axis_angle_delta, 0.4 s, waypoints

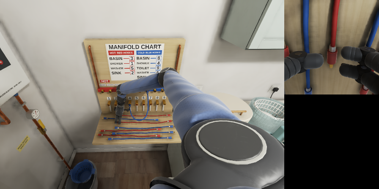R 840 -544 30, 11 19 -98, -69 72 6, 25, tips 0 -24 158, 15 23 160, -15 23 160. Base. Head -48 37. Camera 116 -74 967, 53 -59 -60, -74 -67 0

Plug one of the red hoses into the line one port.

position: -0.1 0.2 -2.6; rotation: 0.95 0.04 0.31 0.3; gripper: 1.6; thumb: 0.0 0.5 -0.2; index: 0.0 -0.6 -0.2; middle: 0.0 -0.6 -0.2
base: 0.0 0.0 0.0
